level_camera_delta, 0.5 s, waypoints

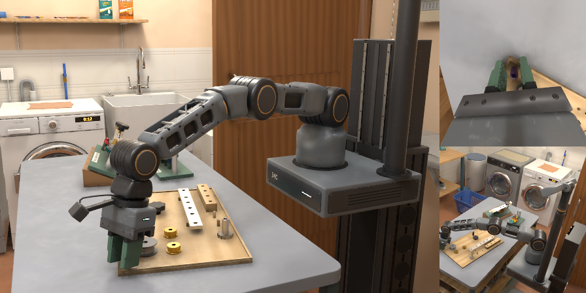R -183 409 776, -13 98 -17, -78 0 62, 27. Base. Camera 439, 0 24 97, 100 0 0

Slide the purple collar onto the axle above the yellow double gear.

R500500500501499500473 B500500500
